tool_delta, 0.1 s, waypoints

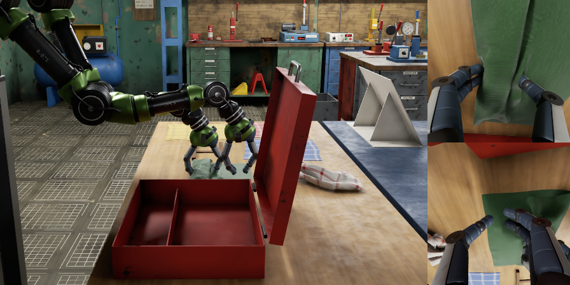R 75 473 1419, 0 100 0, -100 0 2, 18, tips 0 -18 145, 12 17 147, -12 17 147. L -35 526 1550, -3 100 0, 100 3 -2, 56, tips 0 37 146, 12 -36 147, -12 -36 147. Base. Camera 545, 0 27 96, 100 0 0

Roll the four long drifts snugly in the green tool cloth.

R500500500498500500501t500500500i500500500m500500500 L500509499503499500501t500500500i500501500m500499500 B500500500
